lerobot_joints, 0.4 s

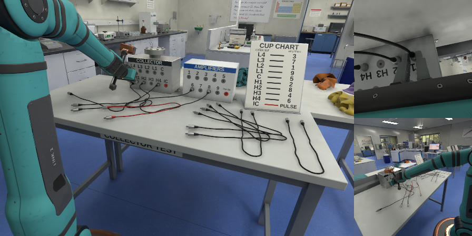R joints -16 0 116 -52 18 62, 781 149 54, 81 -3 -59, 4 100 0, 13. Camera -182 -386 364, 86 26 -43, 30 -95 3
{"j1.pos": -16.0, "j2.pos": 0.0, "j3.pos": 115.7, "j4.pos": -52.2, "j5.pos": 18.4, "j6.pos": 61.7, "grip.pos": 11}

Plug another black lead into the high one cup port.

{"j1.pos": -15.7, "j2.pos": 1.8, "j3.pos": 113.8, "j4.pos": -53.5, "j5.pos": 18.6, "j6.pos": 62.6, "grip.pos": 0}
